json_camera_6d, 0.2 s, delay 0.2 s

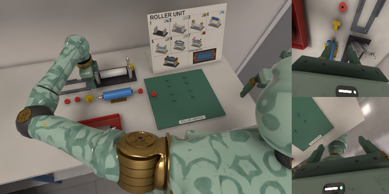R 423 -3 612, -1 53 85, 99 14 -8, 110. L -246 -72 769, 1 53 85, -22 -83 52, 46. Base. Camera 1584, 0 -53 -85
{"right": {"position": [0.423, -0.003, 0.612], "rotation": [0.159, -0.837, 0.524, 0.987, 0.141, -0.076], "gripper": 0.110}, "left": {"position": [-0.246, -0.072, 0.769], "rotation": [-0.976, 0.189, -0.109, -0.218, -0.829, 0.515], "gripper": 0.046}, "base": [0.000, 0.000, 0.000]}

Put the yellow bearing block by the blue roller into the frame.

{"right": {"position": [0.424, -0.003, 0.612], "rotation": [0.160, -0.837, 0.524, 0.987, 0.140, -0.077], "gripper": 0.110}, "left": {"position": [-0.296, -0.023, 0.778], "rotation": [-0.976, 0.188, -0.112, -0.219, -0.827, 0.519], "gripper": 0.046}, "base": [0.000, 0.000, 0.000]}
